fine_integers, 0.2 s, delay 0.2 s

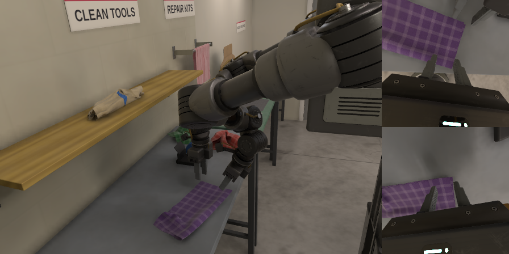R 495 -108 48, 1 6 -100, -16 -99 -6, 38. L 387 -68 53, 48 -10 -87, -12 -99 4, 38. Base. Camera 128 759 637, 38 -84 -38, -92 -38 -8
49534,-10785,4832,-30712,2451,-126,3790,38673,-6784,5325,29669,-1680,7688,3789,0,0,0

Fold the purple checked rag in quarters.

49221,-10763,2671,-30700,3263,-53,3790,38418,-8388,2848,30117,-3074,8208,3789,-2,-1,2
